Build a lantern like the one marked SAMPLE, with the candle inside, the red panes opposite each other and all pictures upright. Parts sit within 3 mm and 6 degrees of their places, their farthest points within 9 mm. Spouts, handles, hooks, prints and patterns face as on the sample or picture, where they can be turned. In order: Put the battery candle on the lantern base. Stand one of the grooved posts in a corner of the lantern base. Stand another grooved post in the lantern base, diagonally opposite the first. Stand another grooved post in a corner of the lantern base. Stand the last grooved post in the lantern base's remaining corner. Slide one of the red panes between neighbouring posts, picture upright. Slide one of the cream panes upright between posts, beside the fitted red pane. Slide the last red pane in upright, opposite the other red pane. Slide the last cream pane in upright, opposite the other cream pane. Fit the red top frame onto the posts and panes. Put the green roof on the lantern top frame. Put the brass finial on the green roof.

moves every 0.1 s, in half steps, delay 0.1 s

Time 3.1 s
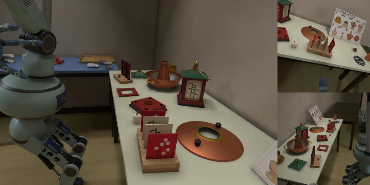C522 R415520387599507508507513401142t500418647i571541647m429541647e376442422

hold
B503497500
B510490500
B518482500
B524476500
B525475500
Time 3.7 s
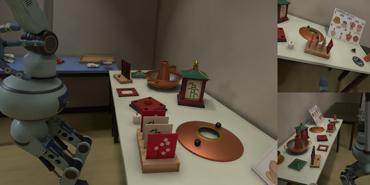C522 R419520383599507508507513401142t500418647i571541647m429541647e380442418

B522478500
B516484500
hold
hold
hold
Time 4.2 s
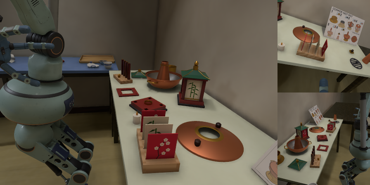C522 R431520373599507509508514401142t500418647i571541647m429541647e391442409

hold
hold
hold
hold
R516508514481498508500t500505500i495497500m505497500
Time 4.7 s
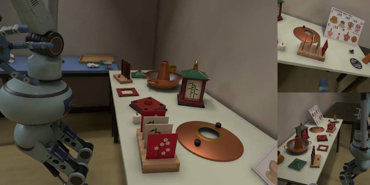C522 R430520374599507509508513401142t500418647i571541647m429541647e390442410

R538518525461496518500t500512500i490494500m510494500
R554526536447492525500t500511500i490494500m510494500
R562530544437488529500t500509499i491495499m509495499
R565530546434484531500t500506500i491495500m509495500
R565530546435480532500t500505500i490495500m510495500
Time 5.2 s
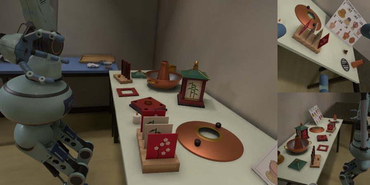C522 R443527383595530508517471406118t500432647i558533647m442533647e399437421

R565532546436476534500t500506500i490494500m510494500
R568532546439472535500t500507500i490494500m510494500
R569532548441468534500t500508500i490494500m510494500
R565530546445464533500t500508500i490494500m510494500
R565530546446460535500t500508500i490494500m510494500
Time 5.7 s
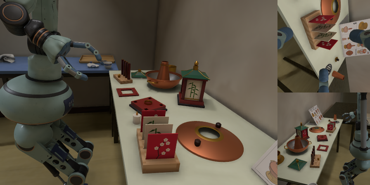C522 R461538396579562504553436445089t500442647i543525647m457525647e409431446

R566532548451458534500t500509500i490494500m510494500
R569534548453454535500t500509500i491495500m509495500
R568534546456452535500t500511500i495497500m505497500
R565532546461450535500t500512500i496498500m504498500
R565532546465448534500t500508500i499499500m501499500
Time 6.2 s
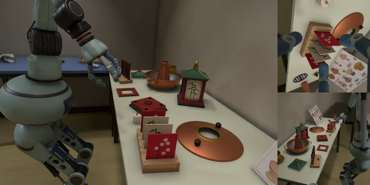C522 R478547408553585500585448505060t500457647i531518647m469518647e409430456

R563530542471450533500t500506499i489494497m511494497
R559530540476452532500t500504500i499500500m501500500
R556544538478450533500t500509498i491495497m509495497
R553558537482450531500t500502500i504502501m496502501
R535562525487468520500i504502501m496502501
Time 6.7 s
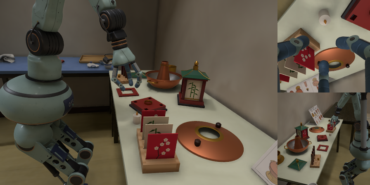C522 R494558419524597495580482557042t500468646i524514645m476514645e423434451

R515556512495484510500
R503534505
hold
hold
R499500498
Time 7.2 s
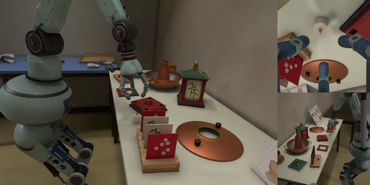C522 R498568422518598494574490566051t500467646i529517647m471517647e435440448

R501504497
R502518496
R504538495
R506560491498502501500
R507574488
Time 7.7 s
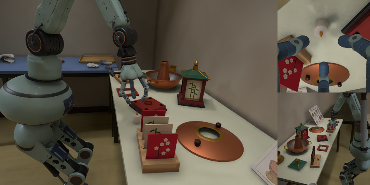C522 R498574421518598494574491566051t500467646i529517647m471517647e438442447

R508574490500502500500
R507566493
R506552494
R507540496
R503522498
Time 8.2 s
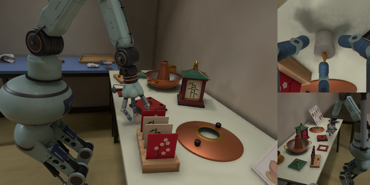C522 R500592419517598494575491565051t500467646i529517647m471517647e452452441

hold
hold
hold
Rt500504500i495497500m505497500
hold
Rt500504500
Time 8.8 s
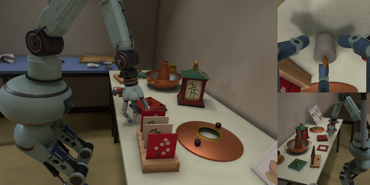C522 R500593419517598494575491565049t500467646i529516647m471516647e454454441

Rt500504500i495497500m505497500
Rt500504500i495497500m505497500
Rt500504500
Rt500504501i495497500m505497500
Rt500504501i499500500m501500500
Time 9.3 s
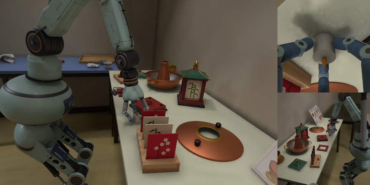C522 R500593419517598494575491565034t500474646i522512647m478512647e454454441

Rt500505500
Rt500502499i495498498m505498498
Rt500504498i490494496m510494496
Rt500505497i488493495m512493495
Ri489494496m511494496
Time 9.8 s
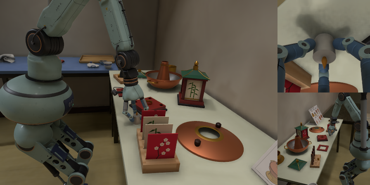C522 R500593419517598494575491565030t500477647i521512647m479512647e454454441

Rt500506497i490495496m510495496
hold
hold
R502476503
R504452509500498500500
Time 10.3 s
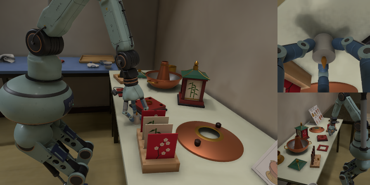C522 R500593419517598494575491565029t500477646i520511647m480511647e454454441

R511444536500490500500
R521448562500484500500
R532466582500480500500
R536488593500476500500
R536498596500476500500
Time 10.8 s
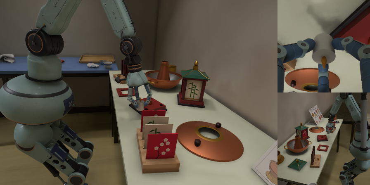C522 R505581431518598495568491573029t500477646i520511647m480511647e447447449

R532498594501476502500
R527496578503480501500
R521498558502486499500
R511500531502492499500
R504500509
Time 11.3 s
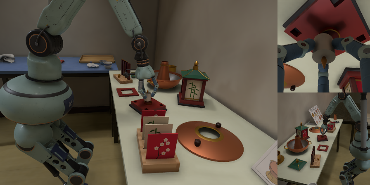C522 R513580453518598499552491585029t500477646i520511647m480511647e449449457

hold
hold
R503512501503500501500
R506522501504500502500t500506498i489496496m510496496
R504526500
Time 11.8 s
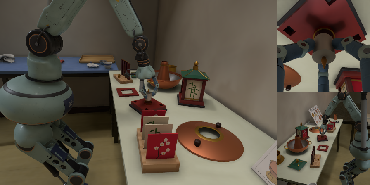C522 R514581455518598500551490585029t500477646i520511647m480511647e451449457

R502524499
R500514500
hold
hold
hold
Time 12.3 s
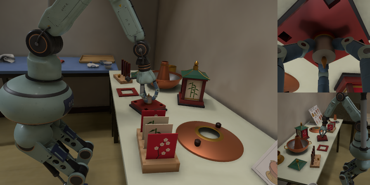C522 R514586455518598501551490585031t500477646i521511647m479511647e454452457

Rt500503499i495498498m505498498
Rt500501500i499500500m501500500
Rt500498500i502501500m498501500
Rt500496500i503502500m497502500
Rt500493500i506504500m494503500
Rt500495500i505503499
Ri503502499m497502499
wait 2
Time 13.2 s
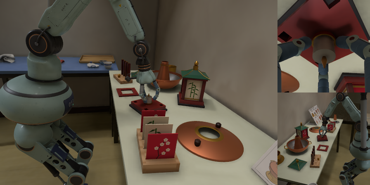C522 R514586455518598501551490585044t500470646i526515646m474515647e454452457

Ri499500500
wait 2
R500478500t500504500i496498500m504498500
R498452504
R492430517499494498500t500504500i496498500
R488422536497486495500t500504500i496498500m504498500
R480440561495478489500t500501500i499499500m501500500
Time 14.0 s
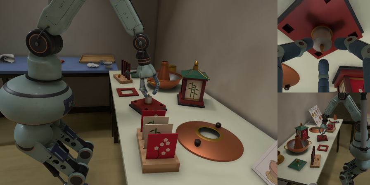C522 R514576456518598501550490586036t500474646i523513646m477513646e447447458

R472464582496472486500t500504499i494497498m506497498
R468478594496466486500t500501500i499499500m501499500
R468482594496466486500t500504498i495497498m505497498
R468484594497466488500t500500501i500500501m499500500
R468484597497466492500t500503499i496498499m504498499
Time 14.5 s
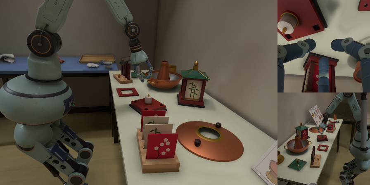C522 R507566478530595503523490597027t500477646i518511646m481511645e433439464

R468484594497466495500t500499501i500500501m499501501
R469482596498466497500i503501501m498501502
R469482596497466499500t500498501
R469484596495466503500
R471484595494466509500
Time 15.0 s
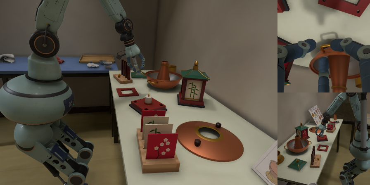C522 R499560505533594510490493599028t500478646i519511646m481511646e427437470

R471484595493466512500
R470482598492466513500
R470482598490466514500
R469484596489464516500
R471484595488466518500
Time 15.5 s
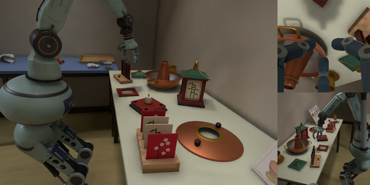C522 R490556531520598510459499591029t500477646i520511646m480511647e429439479

R474484596486466519500
R473490591486468519500
R481514567490476514500
R489534538494486509500
R495526515
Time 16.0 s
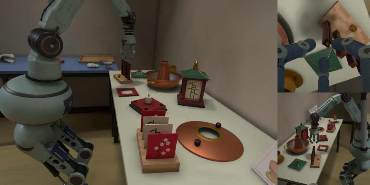C522 R483554555502600500434502575029t500477646i520511646m480511647e435448495

R499510503500498500500
hold
hold
R502498499500490500500
R503500501500480500500
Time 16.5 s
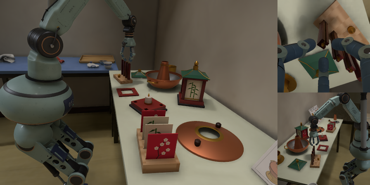C522 R482558557501600499432501574029t500477646i520511646m480511647e437450497

R503500501502478499500
R503500501502480499500
R501500502500486500500
hold
hold
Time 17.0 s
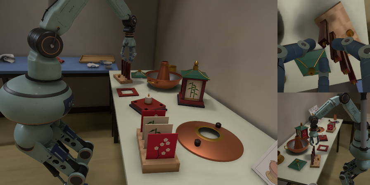C522 R483557557501600499420501561029t500477646i520511646m480511647e437450497

hold
R500520500500506500500
R498544501500508500500
R501568502500506500500
R501584502
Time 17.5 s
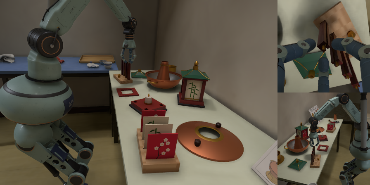C522 R482562557501600499422501563029t500477646i520511646m480511647e438452499

R500586500
R500580500
R502560499
R502538499
R500518500
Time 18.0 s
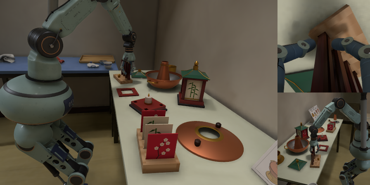C522 R483583557501600499423501564029t500477646i520511646m480511647e444461506

hold
hold
hold
Rt500505500i496498500m505498500
hold
Rt500505500i496498500m505497500
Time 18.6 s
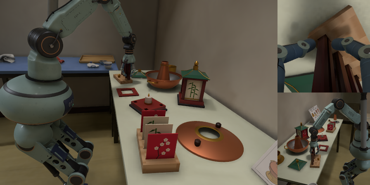C522 R483585557501600499423501564028t500478647i520511647m481511647e445462506

Rt500505500i496498500m505497500
Rt500505500i496498500m505497500
Rt500505500i496498500m500500499
Rt500502499i498499499m504498498
Rt500504497i494497496m509495495
Rt500504497i493496496
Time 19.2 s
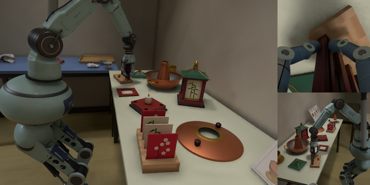C522 R483585557501600499423501564016t500485647i514508647m485509647e445462506

Ri495497497m507496497
Ri495498498
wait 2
R500476500
R499448498
R499420498
R501404497
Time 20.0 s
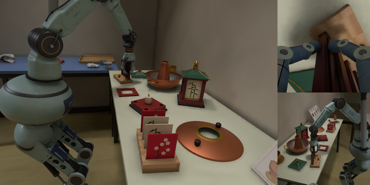C522 R483580557501600499423501564016t500485646i514508646m486508647e443459505

R505400485503500498500
R514406470506500494500i493497497m508495496
R524426444510500489500t500505498m509495496
R534450423514500484500
R541478412514500481500t500504499i495498498m507496497
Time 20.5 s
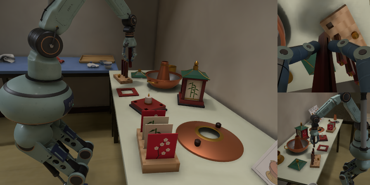C522 R486555550506600504423502564015t500485646i514508646m486508647e435446491

R543500408511500481500
R542512406507500481500
R542514406504502481500t500504498i493498497
R543514408501502483500t500505497i492497496m508496496
R545516407497502485500m509495496
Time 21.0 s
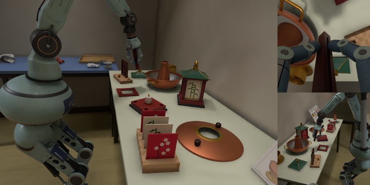C522 R497554525523596515424509564015t500485647i515508647m486508647e429438475

R543516408495500489500
R543514408495500492500
R545516407493502497500
R546516406489502502500
R546514409487502506500
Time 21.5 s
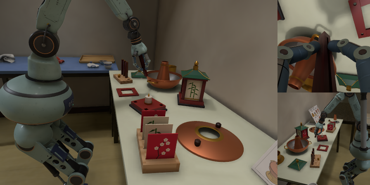C522 R509559500532594512425517564015t500485646i514508646m486508647e432438469

R544514410489502509500
R544516410490502514500
R546516409490502518500
R546514409491500520500
R546516409494500523500i493498497m508496496
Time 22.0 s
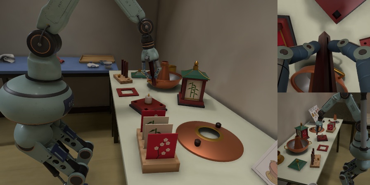C522 R522563474520598503424514564015t500485646i514508646m486508647e443444464

R543530415495500522500i492497497m509495496
R539544425497500521500t500504498i493498497m508496496
R526552452497500514500t500505498
R512550478499500506500t500503499i494499498m507497497
R503530493
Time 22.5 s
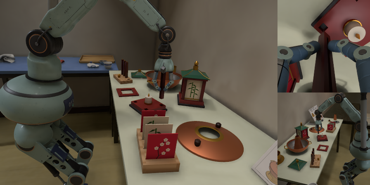C522 R532573453501600499423501563015t500485646i514508646m486508647e460458456

R500510500
Rt500504498m506496497
hold
hold
hold
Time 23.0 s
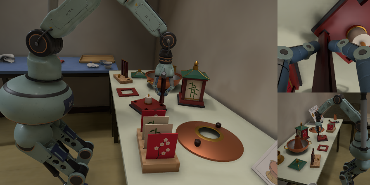C522 R532577452500600499423501563016t500485646i514508647m486508647e462461456

R500510500
R502520499501500502500
R502522499
R500518500
R500510500
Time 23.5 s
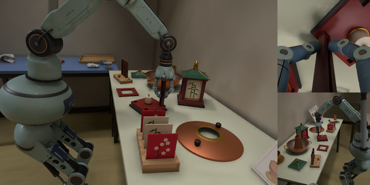C522 R532580452500600500423500563016t500485646i514508647m486508647e464463456

Ri494497497m508497497
Ri493497496m508496496
Rt500505498m509496495
R500504500i492497496
R500512500
R500522500
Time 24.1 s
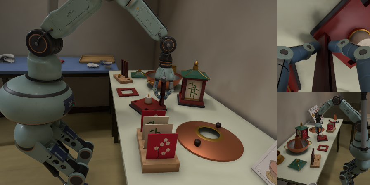C522 R532581452500600500423500563015t500485646i514508646m486508647e465463456

R500528500
R500530500
R500530500
R498532501i493496497m509495496
R498534501
